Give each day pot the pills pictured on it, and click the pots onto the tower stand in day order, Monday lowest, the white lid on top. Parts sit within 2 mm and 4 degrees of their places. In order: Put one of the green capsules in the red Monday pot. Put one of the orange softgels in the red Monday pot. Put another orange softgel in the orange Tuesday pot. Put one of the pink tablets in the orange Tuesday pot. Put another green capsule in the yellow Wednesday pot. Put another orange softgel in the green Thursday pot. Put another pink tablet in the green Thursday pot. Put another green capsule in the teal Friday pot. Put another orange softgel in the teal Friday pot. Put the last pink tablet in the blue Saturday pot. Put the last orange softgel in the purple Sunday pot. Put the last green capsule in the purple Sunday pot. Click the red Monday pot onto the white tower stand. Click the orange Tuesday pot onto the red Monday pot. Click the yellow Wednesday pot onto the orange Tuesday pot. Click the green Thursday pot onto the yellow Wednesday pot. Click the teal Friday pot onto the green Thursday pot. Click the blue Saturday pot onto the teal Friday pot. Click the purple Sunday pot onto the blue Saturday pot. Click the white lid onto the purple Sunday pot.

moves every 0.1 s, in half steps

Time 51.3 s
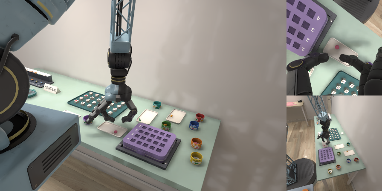C526 R479623436501599485400500494029t500473658i530625657m500525660r470624657e485448403

R484520479
hold
hold
hold
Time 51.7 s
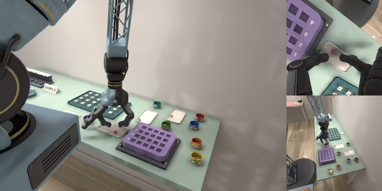C526 R476627432501599483400500492029t500473658i530625657m500525660r470624657e484450405

R500512497499500499500t500502500m500498500
R501524496t500505500m500494500
R500532497
R501530499t500504500m500494500
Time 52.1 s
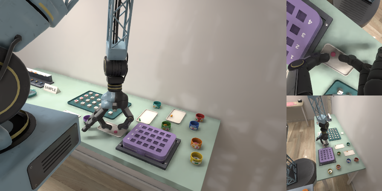C526 R476631431502598482400500492021t500476658i530625657m500521661r470624657e484452408

R501524499t500503500m500494500
R501514501t500503500m500494500
Rt500503500m500494500
Rt500504500m500494500
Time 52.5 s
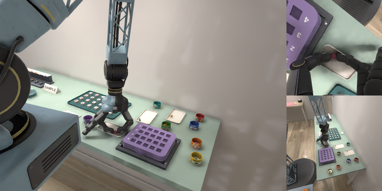C526 R476634431502598482400500492012t500479658i530625657m500514661r470624657e484455411

Rt500504500m500494500
Rt500500499m500498499
Rt500501498i500497503m500497497r500495504
Ri500494505r500494505
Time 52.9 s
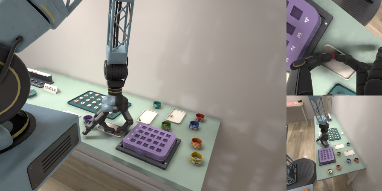C526 R476634431502598483400500492009t500480658i530624657m500512660r470624658e483455410

R500500500t500503499i500494505m500496499r500493505
R499486499i500495504r500494505
R501468499i500495504r500495504
R516444501501502501500i500494504m500496498r500496503
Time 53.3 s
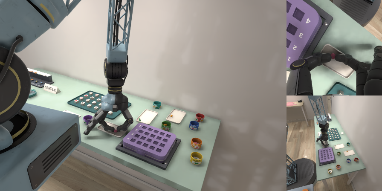C526 R476631431502598483400500492008t500480658i530618663m500512661r470616664e483453408

R534430506501506501500r500495504
R568438511503512500500
R595460518506518500500i500497502
R619482526507522501500
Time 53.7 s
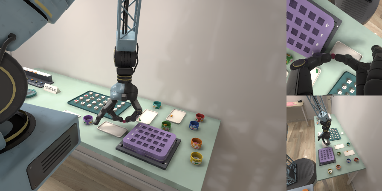C526 R488620434501599485400500499008t500480658i530612666m500512661r470612667e490446396

R633494526506524500500
R636500526507524499500
R633502526507524499500
R633500526508524497500
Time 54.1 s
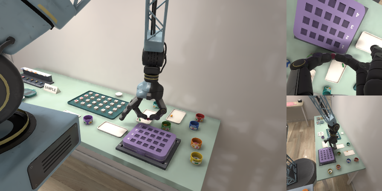C526 R515619439498599490401500516008t500480658i530610668m500512661r470611667e504450388

R633502526508524497500
R633500528508524497500
R632500527508524497500
R633502526507524496500
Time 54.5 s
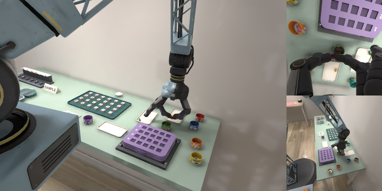C526 R539619444497600494405499531008t500480658i530610668m500512661r470611667e516458383

R627506526507522496500
R610524523507520496500
R585540517506516494500
R549544510
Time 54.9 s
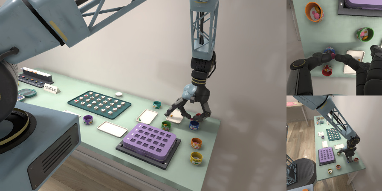C526 R565623449499600499411499546008t500480658i530610668m500512661r470611668e525469382

R521534507503504497500
R504518501
R501508499
hold
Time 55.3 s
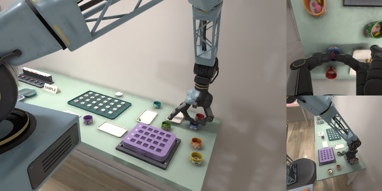C526 R568628450500600500412500548008t500480658i530610668m500512661r470611668e527473383

hold
Rt500502499m500497498r500499500
R499498501t500501500m500499500r500499500
R497490503t500499500m500501500r500501500
R492476506500498500500r500501500
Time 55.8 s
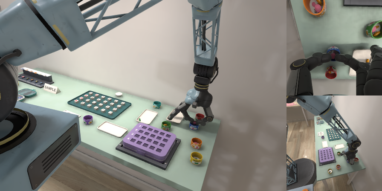C526 R568628450500600500412500548008t500480659i530610668m500512661r470611667e527473383

R479462518500496503500t500498500m500502500
R460456534501492504500t500497500i500506496m500506500r500504496
R439468555504488507500t500494499i500510493m500509499r500509493
R422488569504486510500t500493499i500511492m500510499r500511491
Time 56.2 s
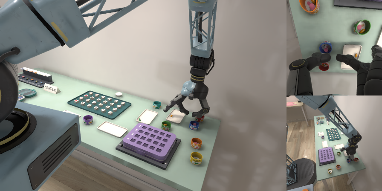C526 R561620457498600502410497543016t500477658i530615665m500517661r470615665e524468384

R419516572503486511500t500495499i500508493r500509493
R428534569503486508500t500498500i500505496e503540534
R448536549503490506500t500501500i500503497r500503497e504536527
R465526532501494504500i500502498
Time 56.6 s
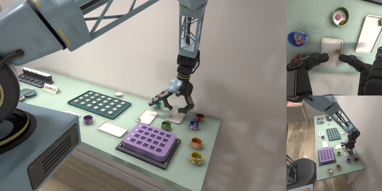C526 R546625470491600503407491534027t500473658i530624657m500523660r470624658e523475390

R484514513r500501499
R494506503501498501500
Ri500503497
Ri500503497
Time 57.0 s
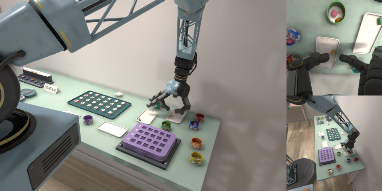C526 R544627472490599503406490533026t500474658i530620661m500524660r470625657e523476391

R500502500t500501500i500505496m500498500
R500512500t500505500m500495500
R500522500
R500530503m500495500
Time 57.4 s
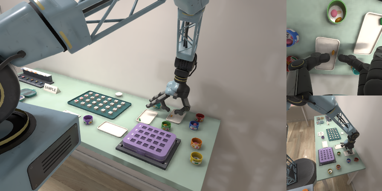C526 R544629472490599503406490533020t500477658i530622659m500520660r470625657e524478392

R500532503t500503500m500495500
R500526500t500503500m500495500
R499514499t500503500m500495500
R499504499t500504500m500495500
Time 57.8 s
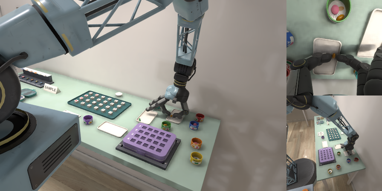C526 R544634472490599503406489533011t500480658i530623659m500515660r470625657e525481394

Rt500504500m500495500
Rt500504500m500495500
Rt500504500m500495501
Rt500500499m500500501
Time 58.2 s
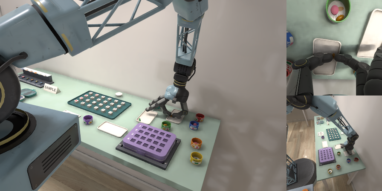C526 R544634472490599504406490533003t500484658i530623659m500510660r470625657e525481394

Rt500501498i500500499m500498498r500497503
R500502500i500498502r500493506
R496494499t500502499i500496503m500496498r500493506
R489480497i500498502
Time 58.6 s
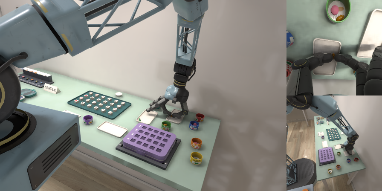C526 R544634472490599503406490533003t500484657i530619662m500510659r470619662e525481394

R460460491501498499500i500498501r500495504
R429444486500496497500r500495504
R393440477501494496500
R371446473501492496500
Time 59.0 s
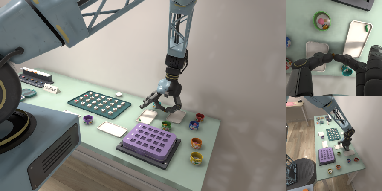C526 R531624469492600504405491530003t500483658i530612667m500509660r470614666e517468392

R363464470501492496500
R363480470501492496500
R360492470500492497500
R361496469500492497500
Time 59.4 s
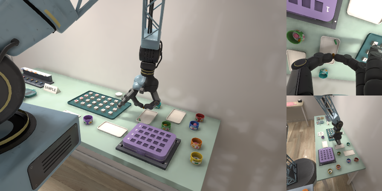C526 R506619464495600505404494526003t500483658i530611668m500509660r470613666e500453395

R361498469501492496500
R361500472501492496500e407464531
R360500470501492496500e419472524
R363502470503492497500e429480523
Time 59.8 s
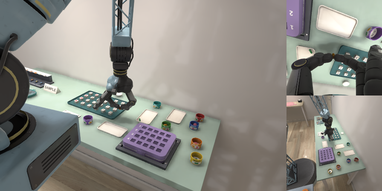C526 R475619457499600507402497520003t500483658i530611668m500509660r470613666e481445402

R370506472503492497500e426486528
R376514474501492499500e419494535
R391526476500494497500e419506541
R410534480500496497500e421514545
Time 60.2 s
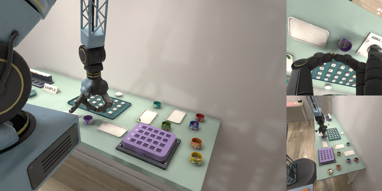C526 R449622451500600508401499514003t500483658i530611668m500509660r470613666e464443409

R435536486501496499500e428518541
R463530491e445516530
R484518496
hold
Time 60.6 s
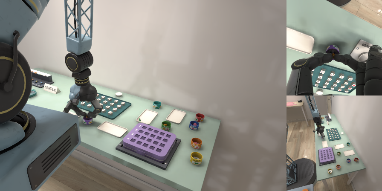C526 R440628449501600509401500513003t500483658i530611668m500509660r470613666e452447415

hold
hold
R500500500t500501500i500503498m500498499
Rt500501500i500501500m500499500
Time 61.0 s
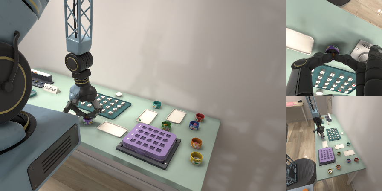C526 R440628449501600509401500513003t500483658i530612668m500509660r470613666e452447415

R503494500t500499500m500501500
R510482501
R525470503499500501500t500498500i500498501m500502500e561484470
R542464506t500496500i500506496m500507500r500505496e576482460
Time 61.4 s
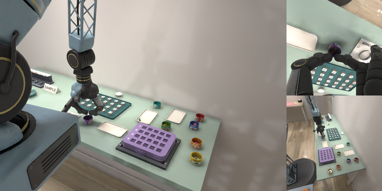C526 R443623449501600508401500513005t500482658i530611668m500511660r470613666e457445412

R555462507499500504500t500493500i500510493m500510500r500508494e581484453
R565468509497500506500t500490500i500511491m500512500r500509493e582490452
R575472510497500506500t500493500i500508493r500507494e583494453
R586476513497500506500t500497500e583500456
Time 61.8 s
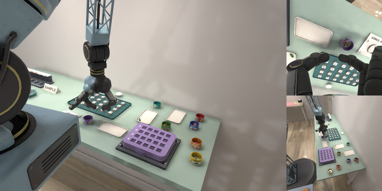C526 R455618451498600507401497512024t500474658i530619662m500522660r470622659e473442403

R603484516497500508500r500502498e586508459
R622498517496500510500i500505496r500503497e588522466
R629516518496500510500i500505496
R627530517496500507500r500504496
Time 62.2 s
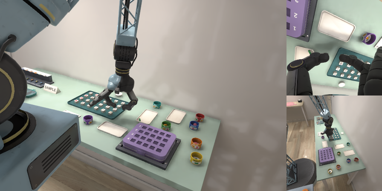C526 R481617455491600504401491513026t500474658i530624658m500524660r470622660e492447395

R622540517496500507500
R613546517497500506500
R586540513499500504500
R555526507500500503500
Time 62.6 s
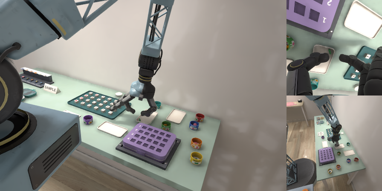C526 R501626458487599502402486513026t500474658i530623658m500524660r470622660e512460391

R524512504
R507504501
hold
hold
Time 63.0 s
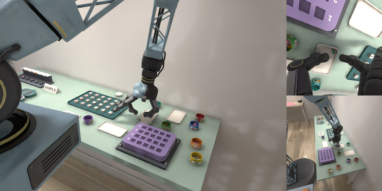C526 R503627458486599502402486513026t500474658i530623658m500524660r470622660e514463391

hold
R499512501t500502500m500499500r500503497
R496524501t500505500m500495500
R496532501
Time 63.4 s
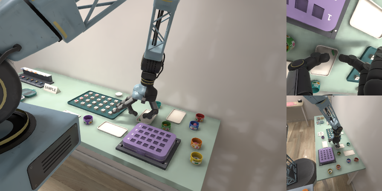C526 R503630459486599502402486513022t500476658i530623658m500521660r470621660e514464392

R499532501t500504500m500495500
R500524500t500503500m500495500
R500514500t500503500m500495500
Rt500503500m500495500
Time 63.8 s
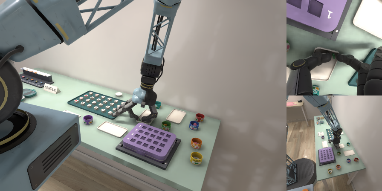C526 R503634459486599502402486513014t500480658i530623658m500516660r470621660e515468395

R499502499t500504500m500495500
Rt500504500m500495500
Rt500504499m500495500
Rt500505499m500495500
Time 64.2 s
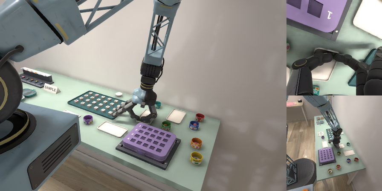C526 R503634459487599502402486513003t500484658i530623658m500510660r470621660e515468395

Rm500496500
Rt500504500
Rt500501499i500501499m500498499r500503497
R499498501i500498502m500497498r500500499
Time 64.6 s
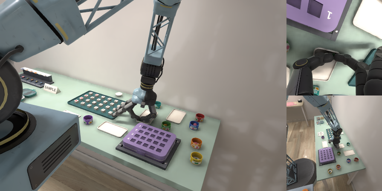C526 R503634459487599502402486513000t500485659i530623659m500509661r470621661e515468395

R496486501500498500500i500496503r500499501
R487468499500496500500i500496503r500499501
R462446493500492497500i500497502r500499500
R431436487499488496500
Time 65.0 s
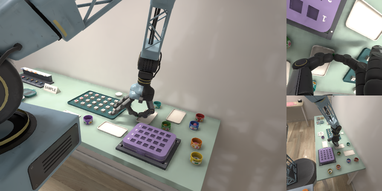C526 R498626458488599502401487509000t500485658i530614666m500508660r470617664e512463393

R395452483499480493500
R376476477499476493500i500504497r500495504
R367492477500474492500
R367496477500474492500e419474538
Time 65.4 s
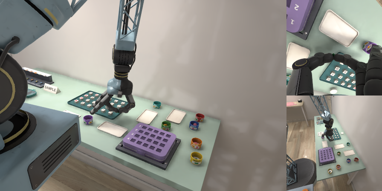C526 R476622454492600500400492495000t500485658i530614666m500508660r470614666e494451399

R366498476500472492500e442488532
R368502476500474492500r500501499e455500531
R383510479501476493500e443502540
R404522483500482494500
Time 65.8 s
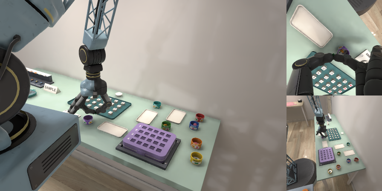C526 R450622449499600500403499477000t500485658i530615665m500508660r470612667e481449406

R441528489500488497500i500501499r500499501e432508545
R472530494e452512534
R493520499
Rr500501499
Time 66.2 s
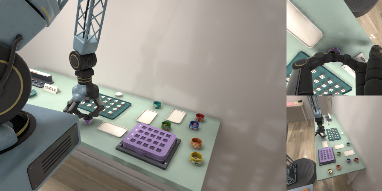C526 R442628448500600500404500471000t500485658i530613667m500508660r470612668e471451413

hold
hold
R500502500r500499500
R500498500t500501500i500501499m500499500r500499501
